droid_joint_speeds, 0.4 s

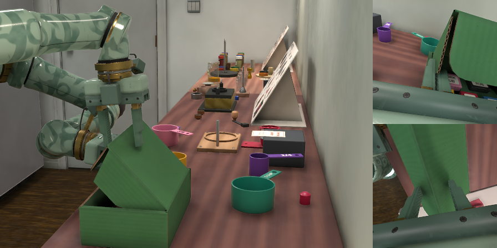R joints 119 18 -97 89 135 -106 13, 526 -54 174, 10 -1 -99, 99 1 10, 51. L joints 74 28 -97 125 23 -126 139, 529 81 100, 99 4 -14, 4 -100 2, 2. Torso joints 267. Base. Camera 840 -965 438, -20 95 -24, 98 21 0

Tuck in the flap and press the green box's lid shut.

[0.01, 0.13, -0.04, 0.57, -0.87, 0.30, 0.37, 0.69, 0.00, 0.00, 0.00, 0.00, 0.00, 0.00, 0.00, 1.00, 0.000, 0.000, 0.000, 0.000]
